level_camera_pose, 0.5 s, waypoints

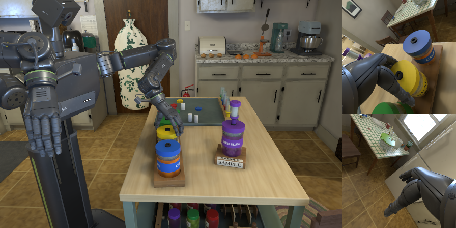R -257 262 485, 0 100 0, 33 0 -95, 81, tips 13 -10 103, 18 89 104, 3 90 105, -11 90 102, -24 88 86. L -25 453 891, -1 100 1, -81 -2 59, 81, tips 13 16 101, 18 -92 103, 3 -93 104, -10 -93 101, -23 -88 85. Base. Camera 1447, -1 39 92, 100 2 0
R436565371500600500533500405081t500500500i500500500m500500500r500500500l500500500 L494613473499600501419498559081t500500500i500500500m500500500r500500500l500500500 B500500500

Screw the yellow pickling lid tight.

L494614472500600500412500548073t500493503i499503501m500506501r500510502l500505503
